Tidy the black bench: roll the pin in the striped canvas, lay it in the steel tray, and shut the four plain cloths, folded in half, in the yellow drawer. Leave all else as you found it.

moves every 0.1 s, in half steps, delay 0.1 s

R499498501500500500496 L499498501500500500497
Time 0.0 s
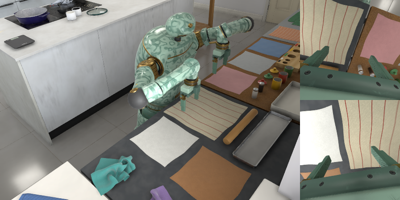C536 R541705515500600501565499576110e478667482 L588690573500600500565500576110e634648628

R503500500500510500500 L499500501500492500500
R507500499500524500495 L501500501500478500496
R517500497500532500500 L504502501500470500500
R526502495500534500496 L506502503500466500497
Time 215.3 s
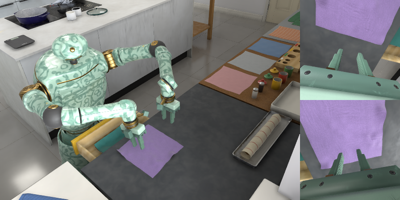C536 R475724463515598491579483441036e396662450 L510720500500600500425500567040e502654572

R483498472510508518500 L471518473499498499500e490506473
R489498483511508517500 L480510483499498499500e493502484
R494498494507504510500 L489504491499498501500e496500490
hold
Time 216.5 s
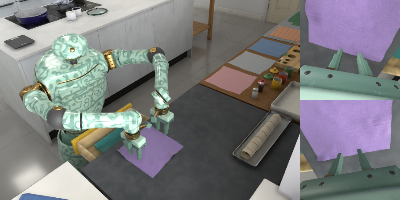C536 R472730455500600500576500435040e399665452 L503730492499600500424500565040e500659563

R499522499 L499520499
R500516500 L499516501
R500512503 L499512501
R499510501 L499510501
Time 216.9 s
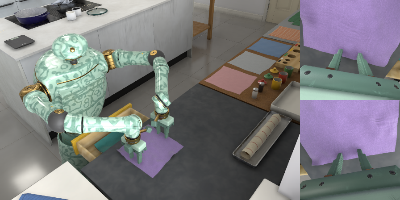C536 R472735454500600500576500435040e399668452 L503735491499600500424500566040e500662562

R499506501 L499508501
R499504501 L499506501
hold
hold
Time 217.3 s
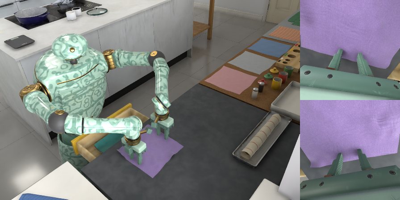C536 R472736454500600500576500435040e399669452 L503737491500600500424500565040e501663562

hold
R500500500500500500490 L500502500500500500490
R500500500500500500490 L500502500500500500490
hold
R500500500500500500503 L499502501500500500503
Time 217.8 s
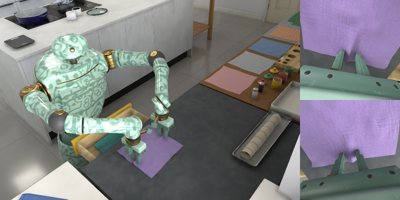C536 R472736454500600500576500435030e399669452 L503737491500600499424500565030e501663562

R500500500500500500494 L499502501500500500494
R499500501500500500490 L499502501500500500490
hold
R500500500500500500503 L500502500500500500503
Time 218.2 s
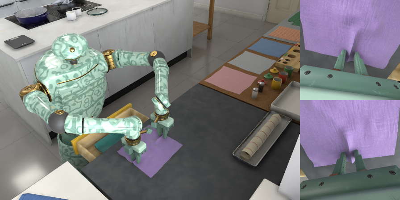C536 R472736454500600500576500435023e399669452 L503737491500600499424500565023e501663562

R500500500500500500494 L500502500500500500494
R500500500500500500490 L499502501500502500490
L499502501
R499500501500500500503 L500502500500500500503
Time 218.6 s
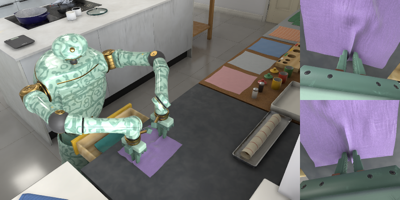C536 R472736454500600500576500435016e400669452 L503737491500600499425500566016e501663562

R499500501500500500495 L500502500500500500495
R500500500500500500491 L499502501500500500491
hold
R500500500500500500503 L500502500500500500503
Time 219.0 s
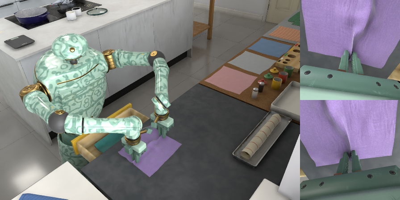C536 R472736454500600500576500435009e400669452 L503737491500600499425500566009e501663562

R499500501500500500495 L500502500500500500495
R499500501500500500494 L499502501500500500494
R500500500500500500495
L500502503500500500495
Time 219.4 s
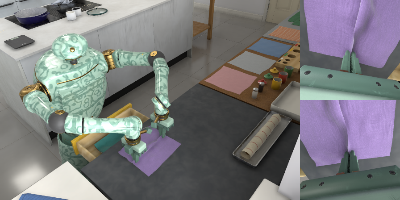C536 R472736454500600500576500435003e400669452 L503737491500600499424500566003e501663562

hold
hold
L500502500
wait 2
R499492501 L499494501
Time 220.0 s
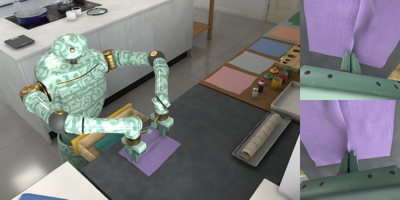C536 R472736454500600500576500435002e400669452 L503737491500600499424500565002e501663562

R499482501 L499482501
R499466501 L499466501
R499454501 L499452501
R499444501 L499444501
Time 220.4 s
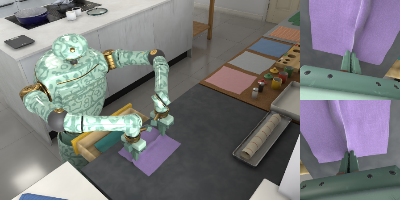C536 R472732455500600500576500435002e399667452 L503732491500600499425500566002e501661563

R497440503 L497442503
R497440503 L497440503
R497444503 L497442503
R496446504 L496446504
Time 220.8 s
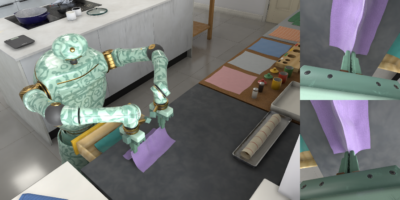C536 R471719455500600500576500435002e398660453 L502719492500600499424500566002e499655564

R491448506 L493448507
R487446510 L489446511
R486448514 L484448513
R484458515 L484458515
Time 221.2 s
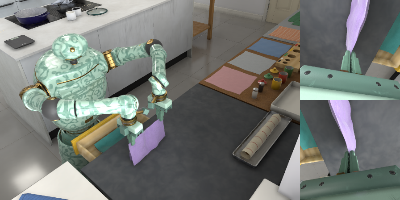C536 R469708456500600500576500435002e397654454 L501708493500600499425500566002e498648566

R483472517 L483472517
R479486521 L479486521
R471494528500502500500 L471496525501502501500
R461498535 L464498532
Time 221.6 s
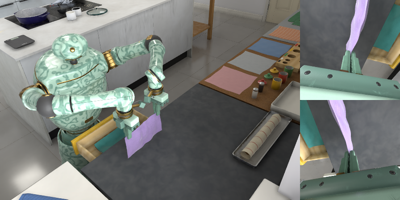C536 R465703460500600500576500435002e393649453 L497703497500600499425500566002e498644570

R456500541500502500500 L457498539500502500500
R449498548 L453498546
R446498553501502501500 L450498549
R443500553 L447498549501502501500
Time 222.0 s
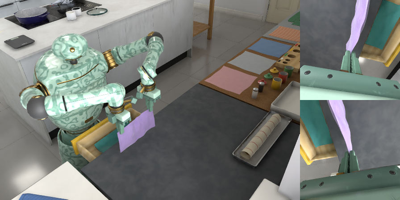C536 R456703469501600500575499433002e386647449 L488703506500600499425501567002e499643577

R443500553501502501500 L446500550
R444498552500502500500 L447500549500502500500
R449498550500502500500 L452498545500502500500
R456500543 L457498539
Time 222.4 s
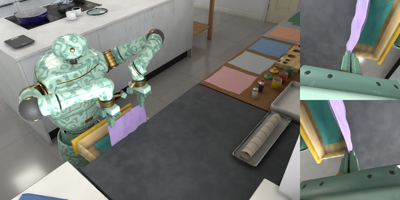C536 R444703480501600500574499432002e380646446 L477703516500600499426501568002e501642585

R461500535501502501500 L466500534501502501500
R471500525 L476500524
R483498517 L484498515
R491498508 L491498508
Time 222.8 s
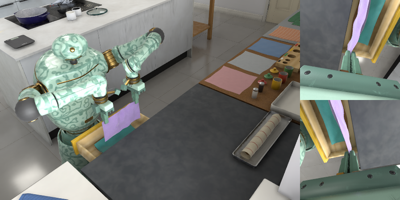C536 R437703487500600500573500432002e377646444 L470703522500600499427500568002e501642588

L497500503500502500500e496494499
L497500500
hold
hold
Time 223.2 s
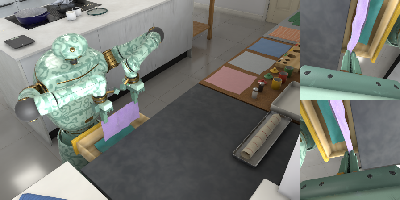C536 R436703488500600500573500432002e377646444 L469703523500600500428500569002e501641589

hold
hold
hold
hold
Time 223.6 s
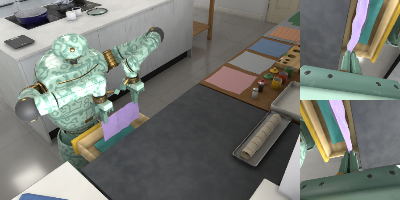C536 R436703488500600500573500432002e377646444 L469703523500600499428500569002e501641589

hold
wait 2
R500508500 L500506500
R500516500 L501516499
R501530499 L501530499
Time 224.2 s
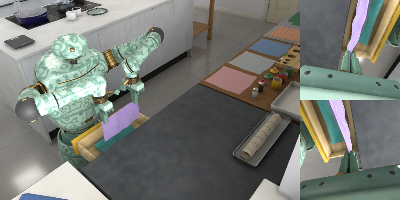C536 R436704488500600500573500432002e377647444 L470704523500600499428500569002e501641589

R503540497 L501540499
R504548499 L503548497
R503552497 L503552497
R501554499 L503554497
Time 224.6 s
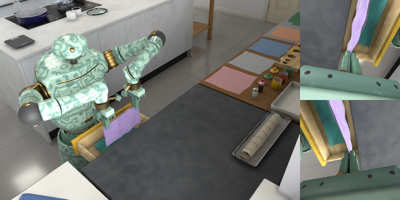C536 R437714487500600500573500432002e379651443 L470714522499600500428500569002e503645587

R501552499 L501552499
R500550500 L500552500
R500550500 L500550500
R500546500 L501546501
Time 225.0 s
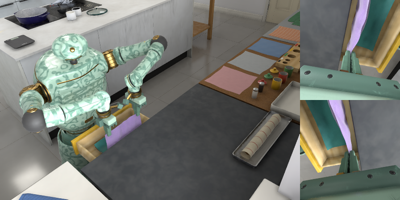C536 R438725486500600500573500431002e381658442 L471725522499600499428500569002e505652584

R500544500 L500544500
R499536501 L499536501
R496528504 L496528504
R494520506 L493522507
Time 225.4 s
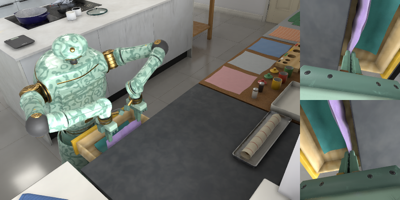C536 R438734486500600500573500432002e382663441 L471734522500600500428500569002e506657582

R491518508 L491518508
R487516513 L487516513
R480514517 L483514517e497502494
R477514520 L479514521501500499500
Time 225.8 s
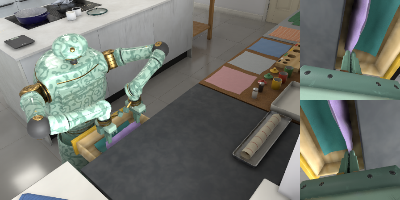C536 R435738489500600500573500432002e383666441 L469739524500600499428500569002e507659582

R476514524 L474514522
R476516524 L473516524
R477518522 L476516524
R476520524 L476520524
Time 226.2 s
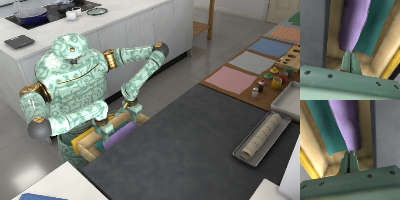C536 R430742493500600500573500432002e383668441 L464742529500600500427500569002e507660581

R476522524 L477522522
R477520522 L479520521
R477520520 L477520520
R476520521 L476520521
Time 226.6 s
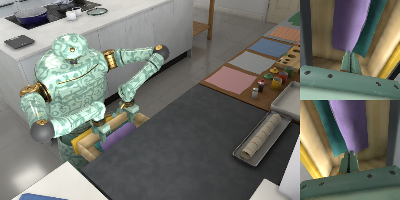C536 R426746498500600500573500431002e384671441 L459747533500600500427500569002e507663580

R477520522 L477518522
R479518521 L477518522
R480518520 L480518520
R484514515 L483514514
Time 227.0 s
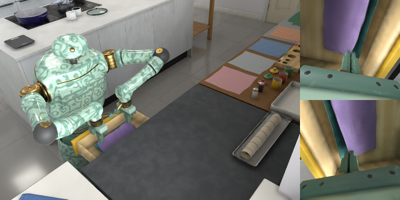C536 R421751502500600500573500432002e386675442 L454751538500600500427500569002e507667578

R489510511 L489508511
L493504507
hold
hold
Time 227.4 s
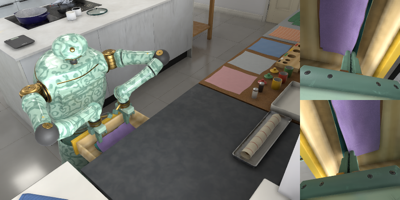C536 R419753504500600500573500432002e387677442 L452753540500600500427500569002e507669577

R499498501 L500498500
R499498501500502500520 L500498500500500500520
hold
hold
hold
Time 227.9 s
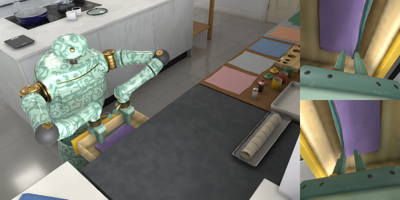C536 R419753504500600500572500431022e387677442 L452753539500600500427500569022e507669577

L499498501
R496496504 L496494504
R493490507 L493490507
R490484507 L491484508
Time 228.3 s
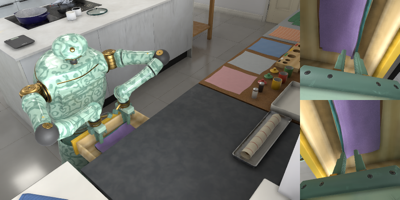C536 R419752505500600500572500431022e387677442 L452753540500600500427500569022e507669577

R491478506 L493478507
R499468501 L499468501
R507458496 L504458496
R514446486 L511446489
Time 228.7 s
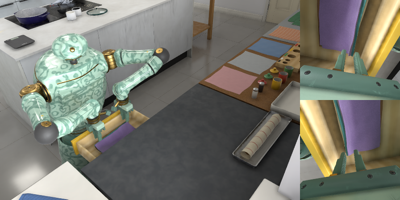C536 R417748505500600500572500431022e386674442 L451748541500600500427500569022e507666578

R520438480 L517438483
R521436479 L520436480e491454520
R521440479 L519440482
R517454483 L514452486
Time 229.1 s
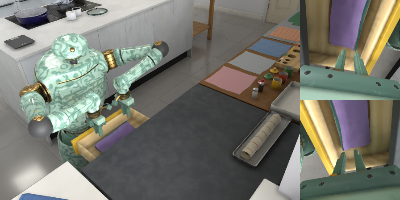C536 R421735502500600500572500431022e383666441 L454735538500600500427500569022e506657583

R511468486 L510466490
R499480482 L504482493
R489486469 L499492496500500500503
R478484449 L493496496
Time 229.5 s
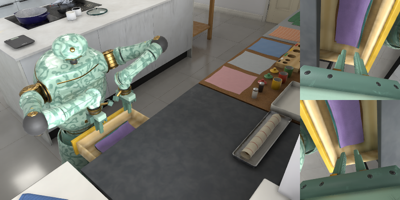C536 R424728498500600500572500431022e380661440 L457728535500600500427500569022e505653586

R470480432 L492494494
R463476419 L490492493
R460474411499500501500 L492492494499500499503
R463474413 L493494496
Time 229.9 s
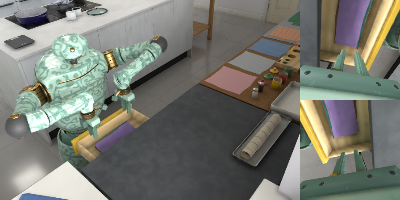C536 R418723484500600501572500431022e363659436 L455727534499600500427500569025e505652584

R465476422 L494494497
R474482442
R482488459
R492494480
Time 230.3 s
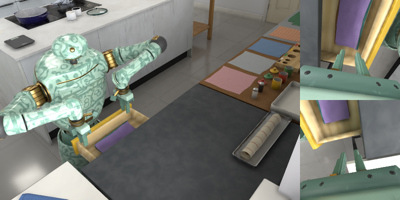C536 R411719467500600500572500431022e346658434 L454726533500600500427500569028e504651582

hold
hold
hold
B496500500
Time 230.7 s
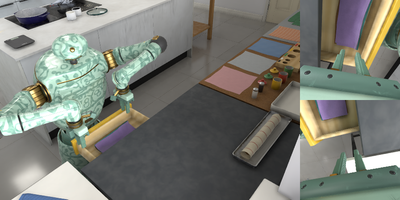C536 R410718465500600500572500431022e344658434 L454726533500600500427500569028e504651582

B484500500
B468500500
L494496506 B456500500
B452499500
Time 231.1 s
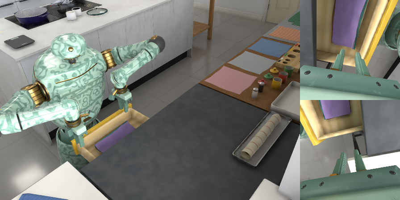C536 R404718471500600500572500431022e335658443 L448726539500600500427500569028e496651591

B459499500
B472500500
B488500500
hold
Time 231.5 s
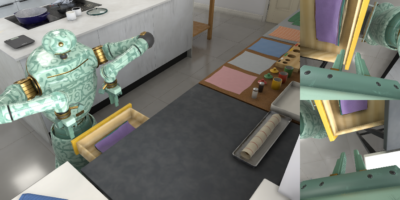C536 R392718482500600500572500431022e326658451 L436726550500600499427501569028e486651599

hold
hold
hold
hold
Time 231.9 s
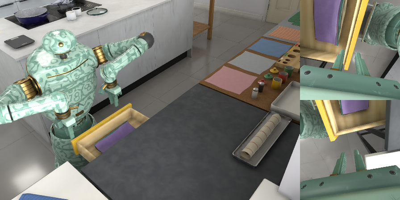C536 R392718481500600500572500431022e326658451 L436726550500600500427500569028e487651599

hold
L489508497501500501500
L476516493504500504500
L463528488504500504500
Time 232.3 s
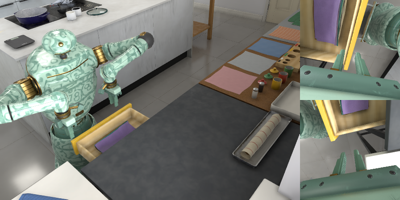C536 R392718481500600500572500431022e326658451 L435726550500600500427500569028e487652598

L453538487504500504500
L455542491504500504500
L462542498504500504500
L472542508501500501500
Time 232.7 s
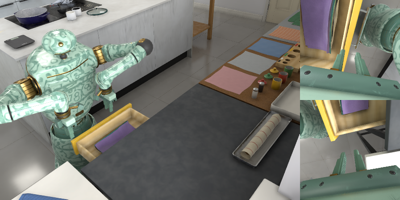C536 R392718481500600500572500431022e326658451 L427734547496600504427495569028e485657586

L477542514496500499500
L479540518494500497500
L481538518496500496500
L486530514496500496500
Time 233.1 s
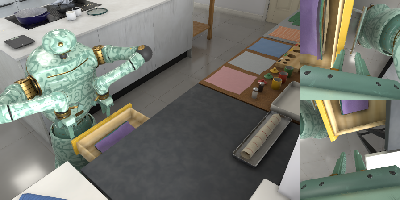C536 R392718481500600500572500431022e326658451 L421743549497600503427496569028e484663580

L487534515497500497500
L490534513
hold
hold
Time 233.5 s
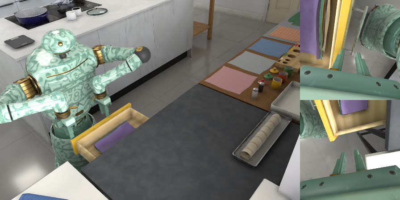C536 R392718482500600500572500431022e326658451 L420744551503600497427505568030e482663577

hold
L494518508
L494504508
L494492508
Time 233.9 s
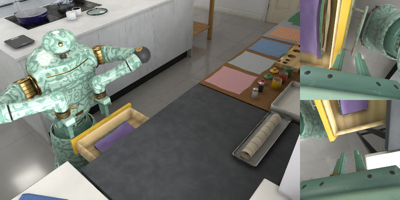C536 R392718481500600500572500431022e326658451 L420744551504600496427505568030e482663576

L494480508
L497480503
hold
hold
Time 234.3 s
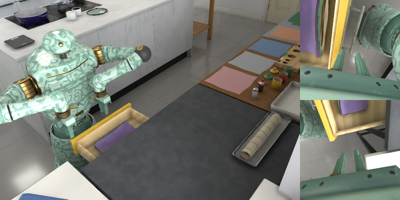C536 R392718481500600500572500431022e326658451 L419742552500600499427501569028e482662578

hold
L492500500503500503497
L486502500506500506496
L484504498507500507500
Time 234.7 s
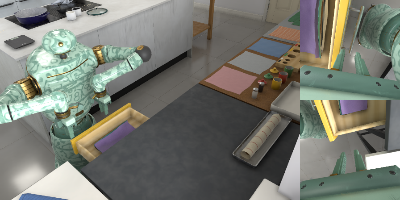C536 R392718481500600500572500431022e326658451 L419742552499600501427499568025e482662578

L486508500506500506500
L490516501
L496526501499500499500
L500538500496500496500
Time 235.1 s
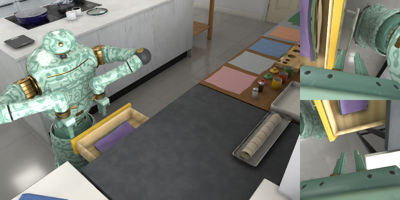C536 R392718481500600500572500431022e326658451 L416744551495600505427493568024e482665576

L500544500
L500546500497500497500
L499544501496500496500e492522483
L499540501496500496500e492520483
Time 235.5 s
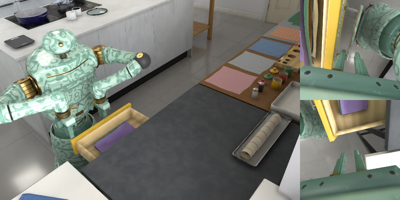C536 R392718481500600500572500431022e326658451 L416753551497600502427496568024e481671573

L500536500496500496500
L500530500
L500520500497500497500
L499510501
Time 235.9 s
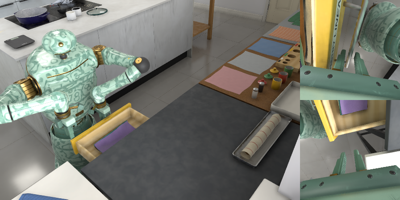C536 R392718481500600500572500431022e326658451 L416761551500600500427500568024e479675570

L500502500
hold
L500500500500500500476
hold
